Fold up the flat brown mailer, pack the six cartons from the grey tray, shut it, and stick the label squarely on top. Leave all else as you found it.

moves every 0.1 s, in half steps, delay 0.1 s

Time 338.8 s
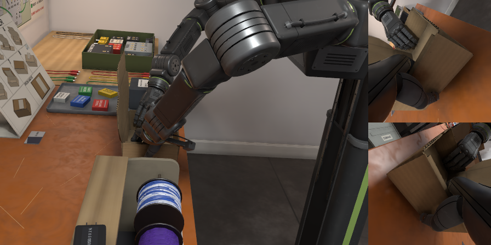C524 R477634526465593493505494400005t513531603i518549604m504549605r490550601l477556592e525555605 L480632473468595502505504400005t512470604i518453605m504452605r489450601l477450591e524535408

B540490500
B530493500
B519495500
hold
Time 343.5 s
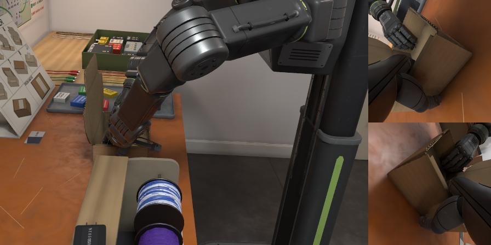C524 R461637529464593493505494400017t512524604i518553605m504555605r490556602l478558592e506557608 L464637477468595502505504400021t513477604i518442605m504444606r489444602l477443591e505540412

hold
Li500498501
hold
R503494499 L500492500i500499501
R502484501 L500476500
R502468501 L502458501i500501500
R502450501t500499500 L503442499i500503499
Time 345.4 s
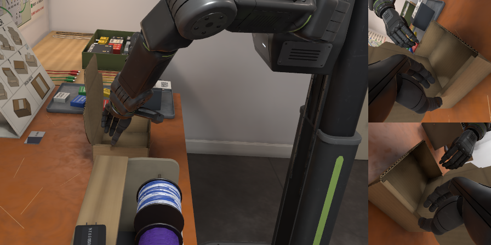C524 R462618528467594493496491400016t513526604i518554605m504555605r490555602l477557592e509550614 L464618475469595502508505400030t513482604i518439605m504439606r489439602l477438591e507522409

R528460487482554484500t500496501i500501501m500500501 L504486472510482495500
R528460487482554484500t499495501 L503486473510482495500
R528460487481554485500i500503501 L505486474510480495500t500501500
R528460487481554485500 L505484474510480495500
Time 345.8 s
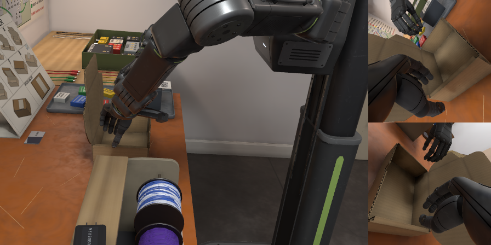C524 R468610525476597493459483411015t513526604i518553605m504554605r490555602l477557592e516558617 L465615470472596505521512403043t513488604i518433605m504432606r489432602l477431591e513523402

R526462486482554484500 L506484473509482494500
R524468482485552483500 L506484473509482494500
R515488474493548478500 L506486473509482494500
R504510462503542473500e457534441 L503486473509482497500
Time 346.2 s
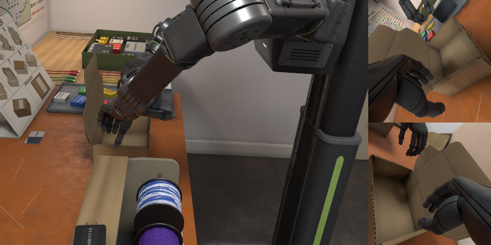C524 R472604523483598490430480431018t512524604i518554606m504554605r490555602l477557592e517564615 L466612465474596508533516407044t512489604i518433605m504432606r489432602l477431591e519523397

R488538449515536467500e436534411 L503486473509482497500
R477558440521530464500e430532392 L504486472510482495500
R473566442522522467500e436522396 L506484473510480495500
R476568453517516473500e447506413 L506484473510480495500
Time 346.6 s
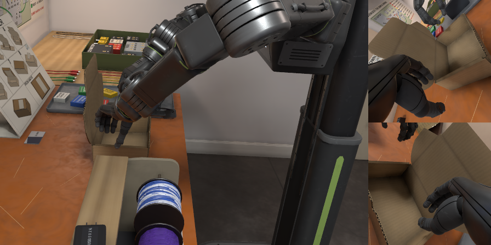C524 R471610515499600498416498446018t512524604i518554606m504554605r490555602l477557592e509569603 L466610461476596511542520412044t512489604i518433605m504432606r489432602l477431591e523524394

R478564471513510484500e469502442 L504482476510482495500
R480560487e487508465 L501482477508482495500
R482558498 L494482480508484495500
R484560502500500500500 L489484481507486497500
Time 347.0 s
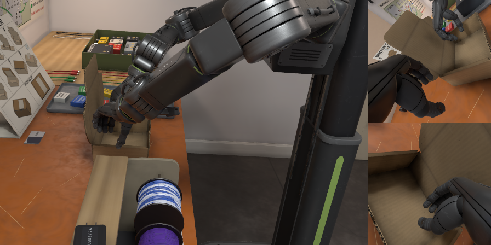C524 R467622509512599507413514453018t512524604i518554606m504554605r490555602l477557592e502570591 L466607456477596514553524419044t512489604i518433605m504432606r489432602l477431591e529524390

R484558502 L482482484505490496500
R484556502 L478482486504494498500
R487546501e513524484 L471482490501496498500
R492536502 L465484491
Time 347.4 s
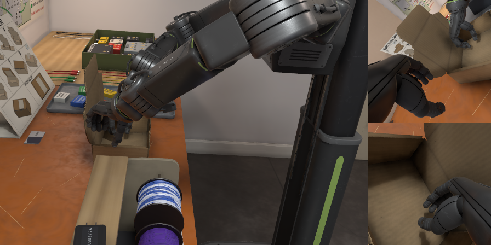C524 R464633509513599507413514453018t512524604i518554606m504554605r490555602l477557592e503574588 L463604453479596516559526424044t512489604i518433605m504432606r489432602l477431591e530522390

R496526502 L460482495
R499518502 L462482496
R503512502 L473486497
hold
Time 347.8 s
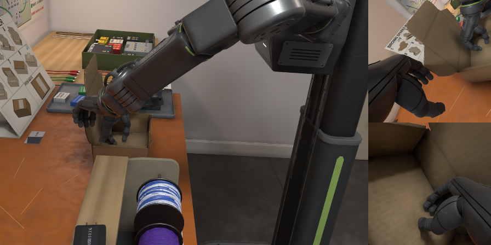C524 R462637508512599506413514453016t512524604i518553605m504553605r490555602l477557592e505576586 L457602451479596516560526424044t512489604i518433605m504432606r489432602l477431591e525518393

Ri500503501m499502500
hold
Ri500504501m499503501
Rm500502501
Ri500505501
Ri500505502m500502501 L501498503
Ri500506502
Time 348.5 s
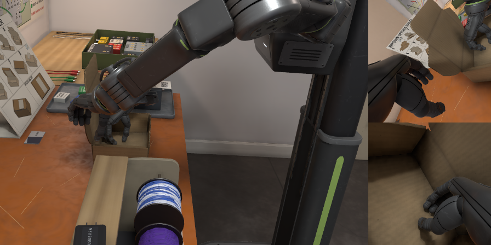C524 R462637508511599506413513453017t512524604i517552604m503554605r490555602l477557592e505577586 L455601451479596516560526424044t512489604i518433605m504432606r489432602l477431591e524518394

Rm500503501
Rm501503501 L501500503
Ri501507502m501503502
hold
Ri501508502
R503512502
R503514502m499502502
Ri500509502
R505516503
hold
Ri501511502
Ri501511503m500504502
Ri501512503
L486510507500502500500
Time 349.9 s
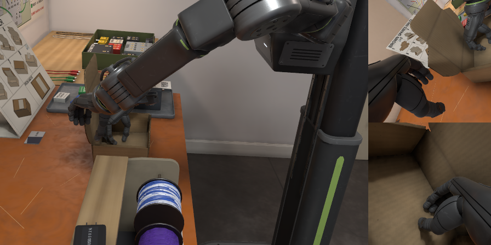C524 R462637508511599506413512453016t512524604i517552605m503554605r490555602l477557592e505577586 L455601451479596516560526424044t512489604i518433605m504432606r489432602l477431591e524518394

Ri501513502 L461532515500508500500e460532524
L456542531500514500500e450542532
Ri501513502 L472532546500516500500e455532533
L503514547500516500500
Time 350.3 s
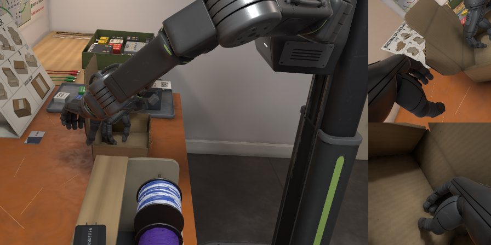C524 R462637508511599506413512453016t512524604i518552605m504554605r490555602l477557592e505577586 L449607456480596517555525420044t512489604i518433605m504432606r489432602l477431591e517523399

Ri501515502m499504502 L532502535502516501500
L548500522502518501500
Rm499504502 L555500519500522500500
Ri501515503 L553500525500526500500
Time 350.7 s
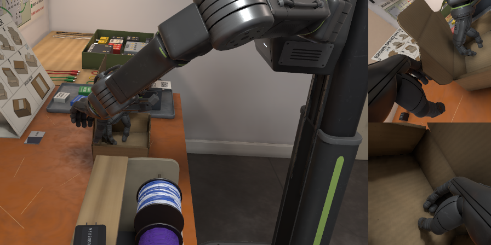C524 R462637508511599506413513453017t512524604i517553604m503554605r490555602l477557592e505577586 L456607461481596520545526415044t512489604i517433605m504432606r489432602l477431591e517523398

Ri501516503 L551500531500530500500
Rm500504503 L547500538500532500500i501499500
L538498544500534500500i502498500e482496517
R502516504i502516502r499502500 L525498550498534499500e476500522
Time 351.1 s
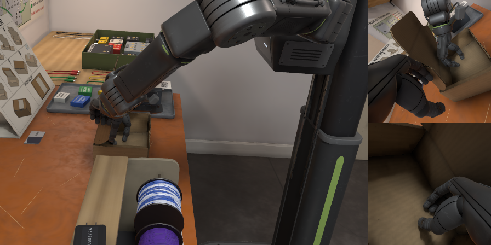C524 R462637508511599506413512453017t512524604i517553605m503555605r490553602l477557592e505577586 L463607465485596522531526409043t512489604i516434605m504432606r489432602l477431591e517522398

Rr499503500 L514498552498528499500e476504522
Ri502517502 L510488535500520500500e488502511
Rr499503501 L508472498500510500500i499500500m500497499e510492492
L511446462e540476469
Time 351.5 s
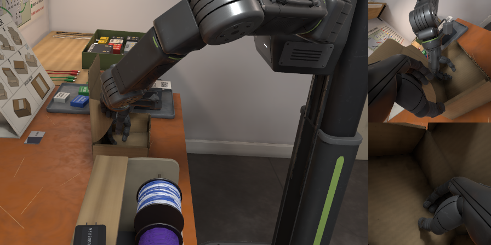C524 R462637508511599506413512453017t512524604i518553605m503554605r489555602l477557592e505577586 L467606473488596524517526405044t512489604i518432605m504433606r489433602l477431591e514522401

L517420442e564466453
Ri501517502 L518420447m500500501r500498500e563468458
Ri501518502 L511448469e540480476
Rr500499500 L503480488m500501500e515494491
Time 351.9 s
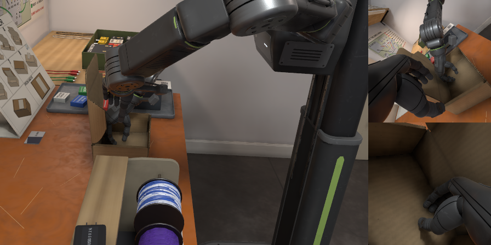C524 R462637508511599506413512453018t512524604i518554605m503555605r489556603l477557592e505577586 L469593464488596525516526405045t512489604i517432605m503431605r489432602l477431591e523517395

Rr501499500
hold
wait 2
Ri500517502
L498500499
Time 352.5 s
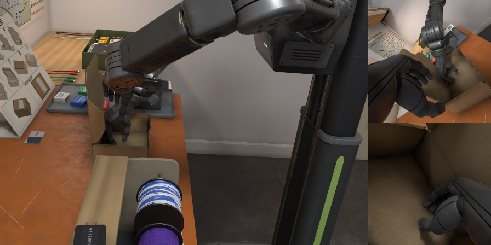C524 R462637508511599506413512453018t512524604i518554605m503554605r490556603l477557592e505577586 L470592463489596524516526405044t512489604i517432605m503432605r489431602l477431591e525516393

hold
hold
hold
R510490507t500497500i500521501m500508501r500503500l500503500 L506504516509484501500t500497500i500503500m500502500r500503500l500504500e518522483
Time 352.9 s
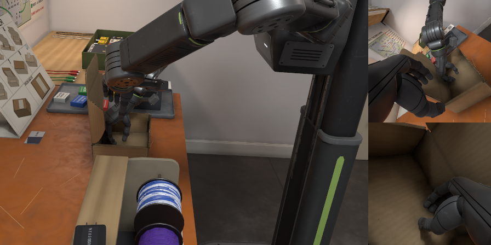C524 R462637508511599506413512453018t512524604i518554605m503554605r490556603l477557592e505577586 L469592463488596524516526405044t512489604i517432605m503432605r489431602l477431591e525516393

R518460509t500491500i500528500m500515501r500508500l500509500 L513508532519466503500t500492500i500508500m500508500r500508500l500510500e529546474
R527420517t500488500i500530497m500519499r500512500l500512500 L517510544527454506500t500488500i500512500m500512500r500512500l500512500
R533390526500498500500i500504499m500508499 L521506545526450508500t500497500i500503500m500503500r500506500l500503500
R536388543498492503500i500489500m500500499 L523506546519448503500t501490498i500505499m500502499r500505500l500503500
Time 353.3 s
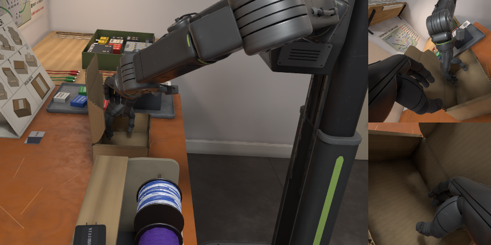C524 R466626511512599506413513453052t512513604i518583604m503572606r490566603l477568592e505573592 L471594469479592533537539415026t512480604i517442605m503442605r489442602l477441591e531525389

R529400557495484508500i500485501m500496500 L522506547511448498500t500499500i500502500m500502500r500503500
R520422575489474517500e535444600 L518506550499450490500t500497500i500504500m500504500l500503500
R510438590485464523500 L515506550489450483500t500499501m500504501e447490530
R508450601483458527500 L513510549484452477500t501488497i500506498m500502499e431488543
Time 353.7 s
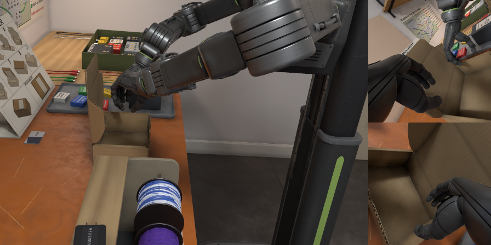C524 R469612520504600503418505443044t512511604i518569605m503568606r490568603l477569592e508567603 L473595476474592530559540430021t513477604i517444605m503444605r489444602l477443591e531529389

R506454604480454527500i500499500 L513516549479452474500t500499500i500501500m500501500e417496561
R503458602480454527500 L505530551478458469500t500492497i500504499m500503499e404496581
R493460598481458526500 L493548555477462466500t501484494i500508498m500506499e393494605
R465468587486468522500 L478570560476468463500t500504502i500498501m500500501e393500624
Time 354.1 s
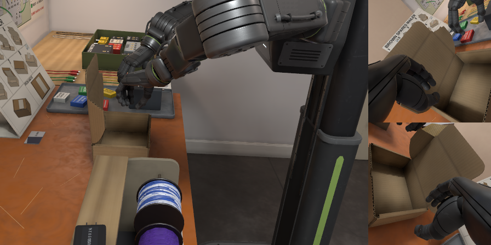C524 R469605538488599490437485424044t512511604i518568605m503568606r490568603l477569592e522554623 L475599485484598512582520447009t513469602i517449604m503447604r489445602l477443591e517527398

R433478573489480517500 L470586561476472460500t499510503e403506630
R403486556493490510500 L467590555481478464500e425520618
R392492544 L468584541485484471500e446526601
R423496526 L475574524492490483500
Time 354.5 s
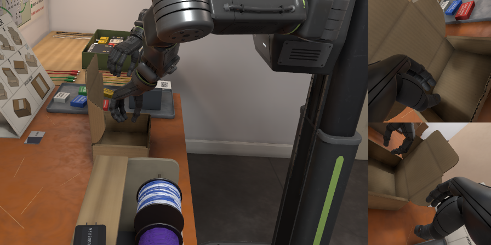C524 R454601551481596482449475418044t512511604i518568605m503568606r490568603l477569592e525546627 L469616495510599497592490461017t512475604i517446605m503446606r489445602l477443591e497529424

R465496510499500502500 L480566509495496492500
L484560499
L486558496
L485558497
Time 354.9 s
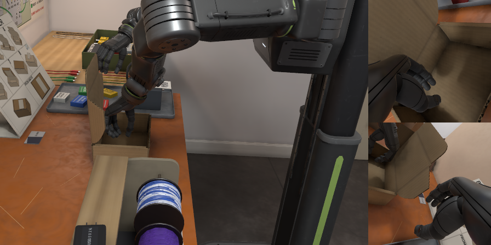C524 R449601553480596481449474418044t512511604i518568605m503568606r490568603l477569592e524547626 L466628496514599495592485463017t512475604i517446605m503446606r489445602l477443591e495537430

R501500498 L484556499
L487546498e505548508
L492536497e507540500
L498526496e506534502
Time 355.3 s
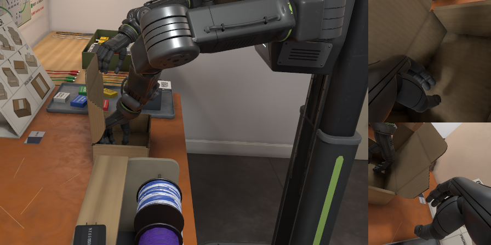C524 R449601553480596481449474418044t512511604i518568605m503568606r490568603l477569592e524547626 L463636497514599495592485463017t512476604i517446605m503446606r489445602l477443591e495543432

L499518497
L502516497
Lm500498500
L505514496i500497501m500497500
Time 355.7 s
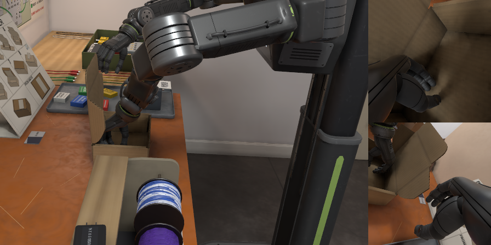C524 R449601553480596481449474418044t512511604i518568605m503568606r490568603l477569592e523546626 L462637497512599495592487463015t512476604i517448604m503448605r489445602l477443591e496546431

Li501496502m500496501
Li501495502r500499500
R498502496 Li501494502
R481522485500496500500 Lm500496502
R465540473500490500500 Li501493502
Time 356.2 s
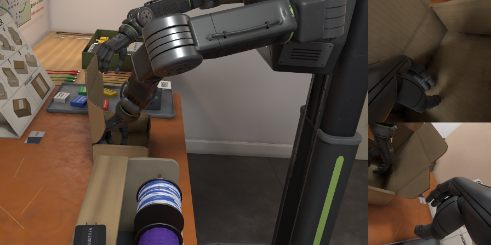C524 R448602552480596481450474418044t512511604i518568605m503568606r490568603l477569592e522547625 L462637497512599496592487463016t512476604i518448604m504446604r490446602l477443591e496547431

R474538456500488500500
R496522452500486500500 Li501492502
R527506463502486501500 Li501492503
R546500477502482501500 Li501491503m499496502
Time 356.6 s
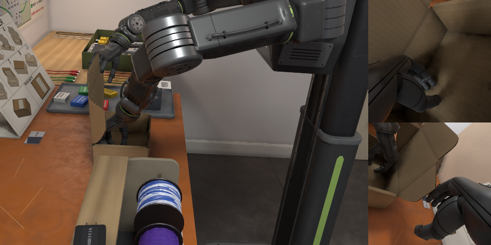C524 R445607546482596480456474414044t512511604i518567605m503568606r490568603l477569592e517552621 L462637497512599495592487463016t512476604i518448604m504446604r490446602l477443591e496547431

R555500486500480500500
R556500484500476500500 Li501490502m499495502r500499499
R556500477500472500500 Li501489502
R553498470500468500500i501501500
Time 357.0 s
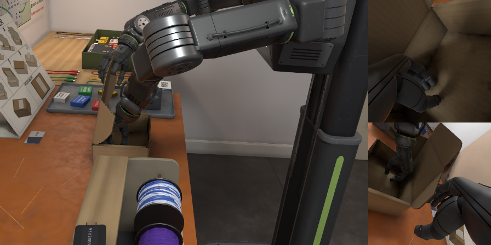C524 R455607543484596478467474409043t512511604i517567605m503568606r490568603l477569592e520552622 L462637497512599496592487463016t512476604i518448605m503446605r490446601l477443591e496546431

R546498463500466500500 Li501489502r499497501
R536498456501466498500 Li501488503m500496503
R523500453501470498500 Lr499497501
R514496457501476498500 Lr499497501
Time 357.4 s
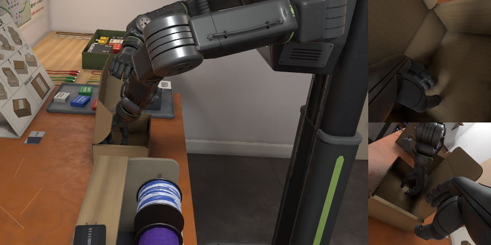C524 R463607535490596475488474404043t512511604i518568605m503567606r490568603l477569592e518554620 L462637497512599495592487463016t512476604i517448605m503445605r489446602l477443591e496546431

R507480486500486500500 Li501487502
R505460522m501501499
R509430551e528460535 Li501486502
R513414561r500501499e536446543 Lr500499500
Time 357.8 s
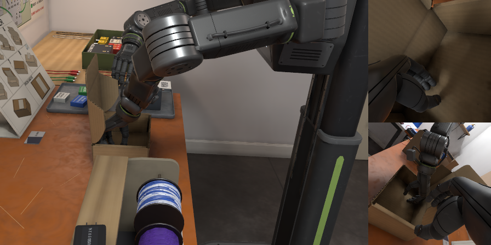C524 R464602536491596475494474404044t512511604i518568605m504568605r490567603l477569592e517554620 L462637497512599495592488463016t512476604i518448605m503446605r489444603l477443591e496546431

R511432545r500501499e528460530 Li501485502
R505464522
R501490506 Li501485502
Li501485502m500496502r501500499
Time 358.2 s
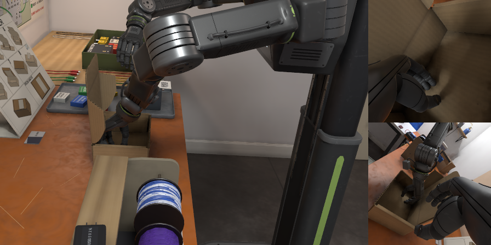C524 R466592543491596475494474404044t512511604i518568605m504568605r490568602l477569592e523547626 L463637497512599495592487463017t512476604i518447605m503445605r489444603l477443591e496546431

Li501484502
Lr501500500
hold
R498500499 Li501483502
R496500499 Lr499501500
hold
Li500483502
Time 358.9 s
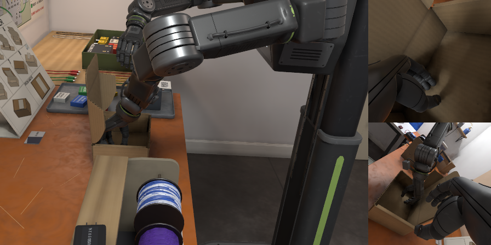C524 R466592543491596475494474404044t512511604i518568605m504568605r490568602l477569592e522547626 L463637497512599495592487463017t512476604i518447605m503445605r490444602l477443591e496546431

Li500482502
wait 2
R489502510502518497500t500494500i500506500m499506501r500506501l500506500 L507498497t500501500i500480501m500495502r500499500l500499500
R474506521504538493500t500489500i500511500m499511501r500511501l500509499 L509478497
R465508528507552490500m500509500r500509500 L512458496
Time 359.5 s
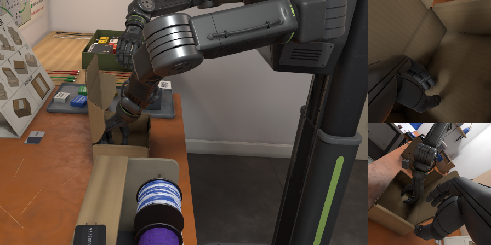C524 R465592543491596475491474404046t512510604i518569605m504569605r490570602l477572592e523547626 L463637496512599495592487463019t512476604i517444606m503444606r489445602l477443591e496546431

R466506530507556490500l500504498 L518438495i501500500m500501499
R469506530505556492500 L526424493i500513499m500503498e502446475
R469504530505556492500 L532416487i500515499m500503498e506440468
R466508530507558490500 L533420479502504501500i500511499m500502499e511440464
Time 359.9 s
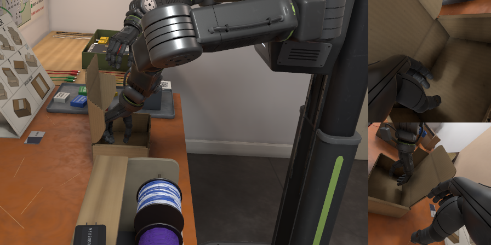C524 R458594549491598482459480411065t512501604i518578605m504578605r490579602l477577591e525545627 L465628496513599495592486463026t512477604i518434606m503442606r489444602l477442591e497540427

R464508529507558490500 L531426468502508501500
R464508529508558491500 L531438453504514505500i500502500
R464506529507556493500 L529446440505518508500
R463506531508556491500e480502487 L529456426506522509500
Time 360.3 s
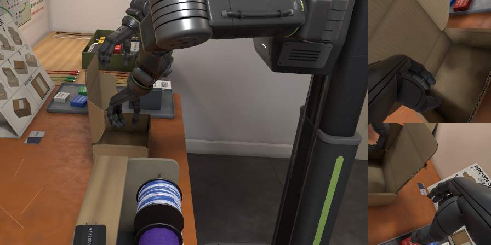C524 R451596555492599490427487433065t512501604i518579605m504578605r490579602l477577591e524544627 L471613490510599496590489458020t512477604i518444605m503444605r489444602l477442591e502529415

R463508531508556491500e478502486 L526462419508526510500e578486403
R463508531508558491500 L526464417508528510500e591498401
R464510529508558491500 L527466415508528510500e603508405
R465518528507554493500 L527464415508528510500e608504415
